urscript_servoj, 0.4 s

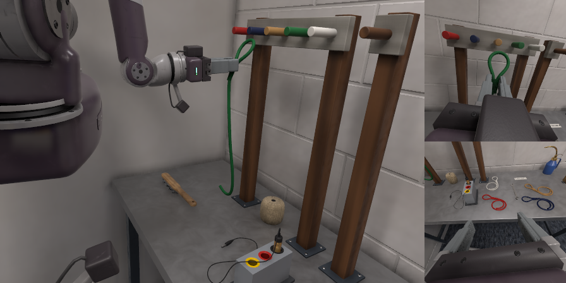R joints 109 57 49 106 -94 -48 133, 194 -308 208, 83 14 -54, 23 -97 10, 94. L joints -27 -15 88 98 30 -87 -8, 455 107 489, 100 4 8, 5 -100 -6, 17. Torso joints 925. Base. Camera 130 -563 546, 37 87 -32, 92 -38 5
servoj([1.8978, 1.0032, 0.8608, 1.8502, -1.6353, -0.8373, 2.3229]) # right
rq_move(0) # right
servoj([-0.4797, -0.2634, 1.5394, 1.7171, 0.5232, -1.5180, -0.1333]) # left
rq_move(208) # left
set_torso([0.925])
set_base([0.000, 0.000, 0.0000])

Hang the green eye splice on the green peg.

servoj([1.8997, 1.0032, 0.8611, 1.8507, -1.6369, -0.8364, 2.3219]) # right
servoj([-0.5920, -0.1919, 1.5320, 1.5795, 0.7217, -1.5699, -0.1457]) # left
rq_move(255) # left
set_base([0.000, 0.000, 0.0002])
